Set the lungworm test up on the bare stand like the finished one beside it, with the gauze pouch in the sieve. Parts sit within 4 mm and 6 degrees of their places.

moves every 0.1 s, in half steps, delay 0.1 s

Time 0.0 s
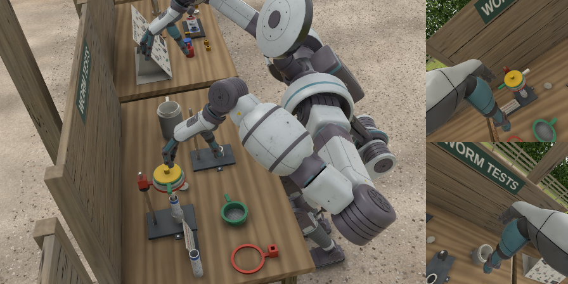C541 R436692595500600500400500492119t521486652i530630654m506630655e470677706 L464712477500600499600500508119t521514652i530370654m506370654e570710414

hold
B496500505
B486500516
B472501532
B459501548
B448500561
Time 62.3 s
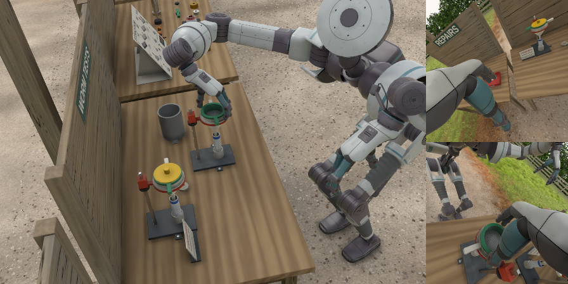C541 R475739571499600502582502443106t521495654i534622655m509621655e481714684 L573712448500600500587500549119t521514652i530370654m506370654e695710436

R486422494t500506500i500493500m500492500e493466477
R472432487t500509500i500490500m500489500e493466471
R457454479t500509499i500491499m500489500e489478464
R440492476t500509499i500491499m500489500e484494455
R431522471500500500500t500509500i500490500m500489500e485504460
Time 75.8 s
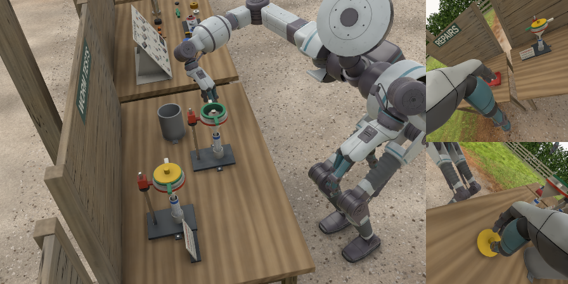C541 R464788649500600500557499418027t521534653i533581655m509582654e529723738 L573712448500600500587500549119t521514652i530370654m506370654e695710436

R500516500
R500534497t500502500i500498500m500499500
R501542499
R500536500t500506499i500496499m500498499
R500520500t500501500i500499500m500498500
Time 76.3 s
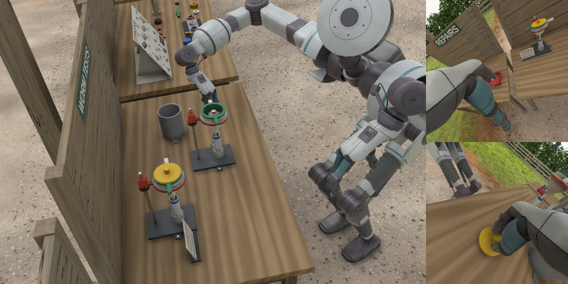C541 R464796649500600500557499418023t521537653i533579655m509581654e529724738 L573712448500600500587500549119t521514652i530370654m506370654e695710436

R500506500
R500500500
Rt500501500i500498500
Rt500504500i500494500m500496500
hold
Rt500504500i500494500m500495500
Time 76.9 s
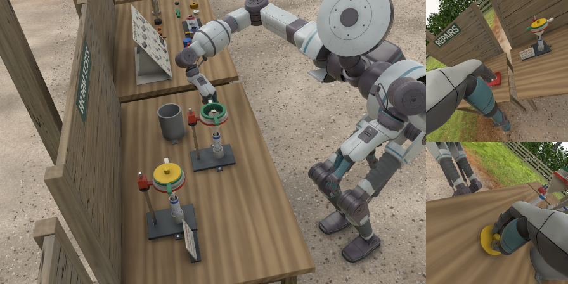C541 R464796648500600500557500418017t521539653i533576655m509578654e528724737 L573712448500600500587500549119t521514652i530370654m506370654e695710436

Rt500504500i500494499m500495500
Rt500504500i500494499m500495500
Rt500499500i500499500m500495500
Rt500501500i500499500m499500500
Rt501506498i499498499m500499499
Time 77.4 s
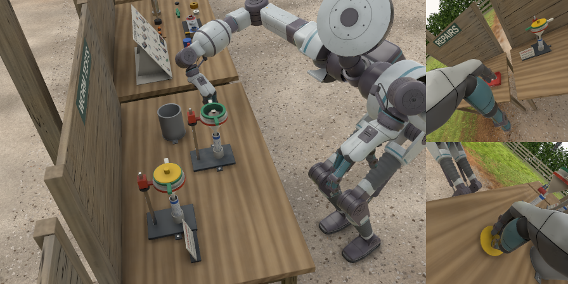C541 R464796648500600500557500418010t521540654i534571655m509572655e528724737 L573712448500600500587500549119t521514652i530370654m506370654e695710436

Rt501510497i499496498m500499498
Rm500498499
Rt501508498i499495499m500497499
hold
Rm500496499
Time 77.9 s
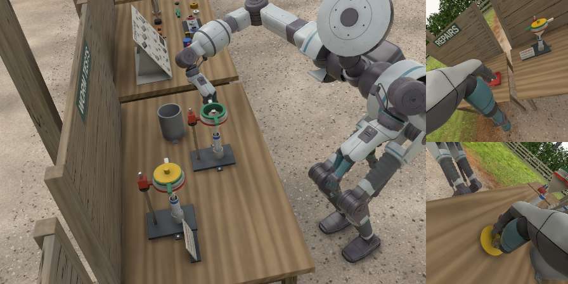C541 R464796648500600500557499418008t521543653i533570655m509572654e528724737 L573712448500600500587500549119t521514652i530370654m506370654e695710436

hold
R500498500t501508498
R500484500t501509498i499495498
R500468500
R500458500
R500460500
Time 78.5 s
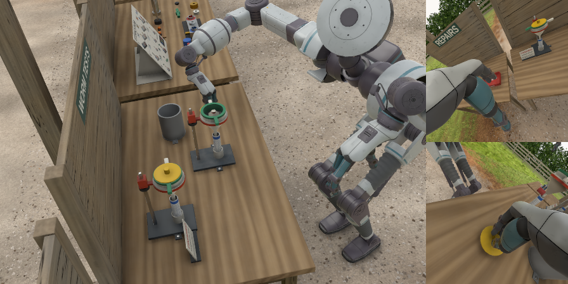C541 R464793648500600499557499418008t521543653i533570655m509572654e529723738 L573712448500600500587500549119t521514652i530370654m506370654e695710436

R500474500
hold
hold
hold
R499468499
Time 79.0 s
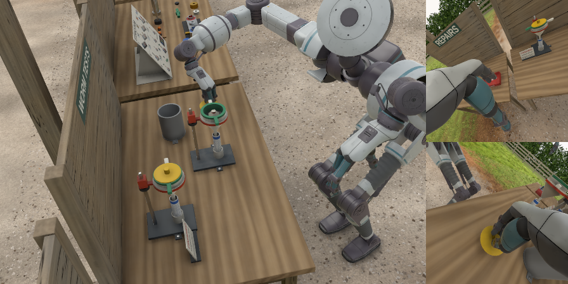C541 R464788649500600500557500418008t521543653i533570655m509572654e529723738 L573712448500600500587500549119t521514652i530370654m506370654e695710436

R502434496
R503406492
R508398485t502510497m499496498
R511394477i499494498m499495498
R516398467
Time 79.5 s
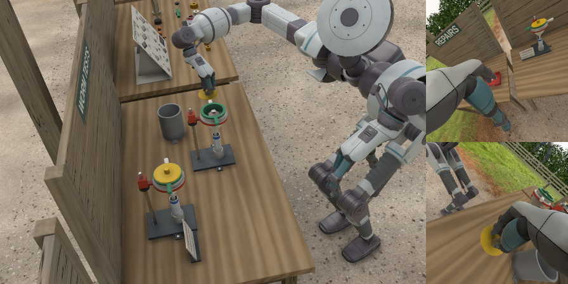C541 R465768646500600499557500418007t521543653i533570655m509572654e529722738 L573712448500600500587500549119t521514652i530370654m506370654e695710436

R522406453t501510497
R530414438
R535430423
R539446411
R536456406e450500462 Le500504500
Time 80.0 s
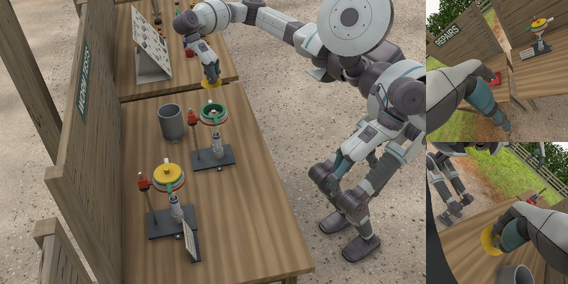C541 R473744629500600500557500418007t521544653i534570655m508572654e519723731 L573712448501600499587500549119t521514652i530370654m506370654e695710436

R532460401
R525458397499500501500
R517462393t501508498i499495498m500496498
R504462397t501509497
R499462397497500500500
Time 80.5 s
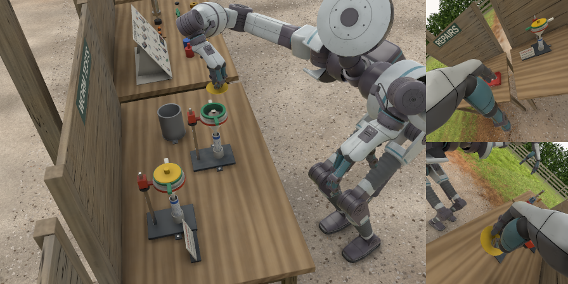C541 R479735605499600500557501418007t521544653i534570655m508572654e505722719 L573712448501600499587500549119t521514652i530370654m506370654e695710436

R490462396e431486414
R486468397
R484482399
R484502404
R488522433
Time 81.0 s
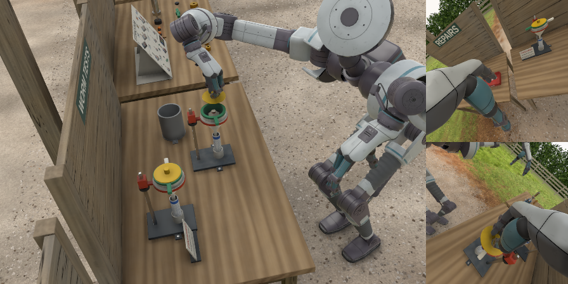C541 R476727578499600500557500418007t521544653i534570654m508572654e487720696 L573712448501600499587500549119t521514652i530370654m506370654e695710436

R492536467e491508484
R498528491
Rt500508498
Rt500507498
R500500500499500501500t500506499i499496499m500497499
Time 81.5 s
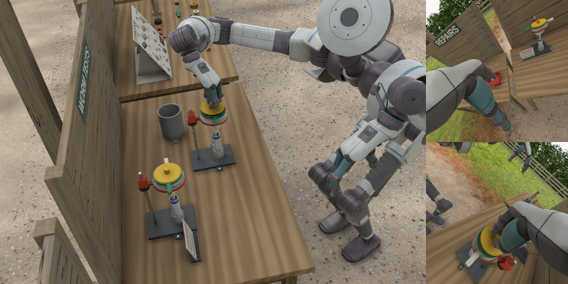C541 R475732571499600499557500418007t521543653i534569654m508572654e483722690 L573712449500600500587500549119t521514652i530370654m506370654e695710436

R499502501
R498504504496500498500
R498508504493500495500
R500510503
R500510500
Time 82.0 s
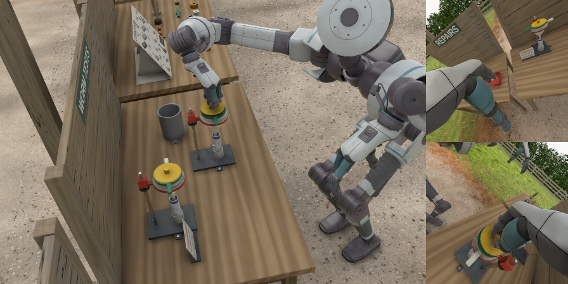C541 R474734572501600496557496418007t521543653i534570655m509572654e484723692 L573712449500600500587500549119t521514652i530370654m506370654e695710436

R501510499
R500510500
R500510500
R500508500
R500500500
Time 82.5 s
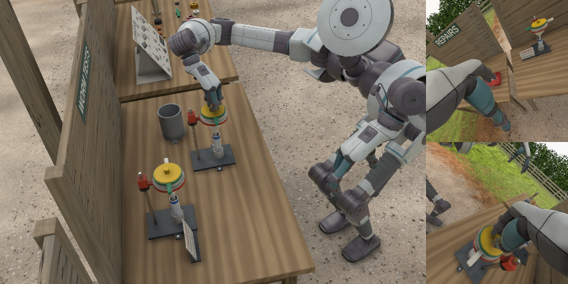C541 R475736571501600496557496418007t521543653i534570655m509572654e484724692 L573712448500600500587500549119t521514652i530370654m506370654e695710436

Rt501508498m500496498
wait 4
Rt501507498
Rt500503499i500498499m500498499
Rt500499500i500501500m500501500
hold
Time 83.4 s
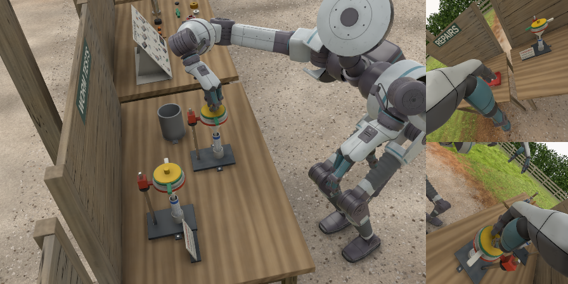C541 R475736571501600496557496418007t521543653i534570655m509572654e484724692 L573712448500600500587500549119t521514652i530370654m506370654e695710436

Rt500499500i500501500m500501500
Rt500499500i500501500m500501500
Rt500498500i500502500m500502500
Rt500495500i499505500m500505500
Rt500494500
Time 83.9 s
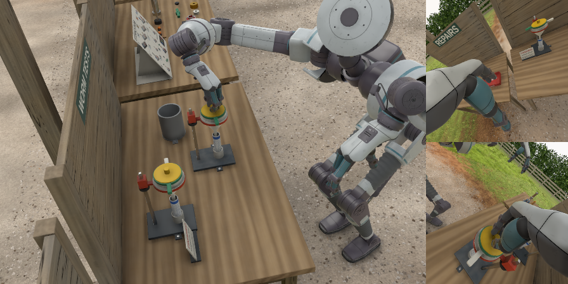C541 R475736571501600496557496418012t520541653i534572655m509575655e484724692 L573712448500600500587500549119t521514652i530370654m506370654e695710436

Ri500503500m500502500
Rm500499500
Rt501498500
hold
hold
hold
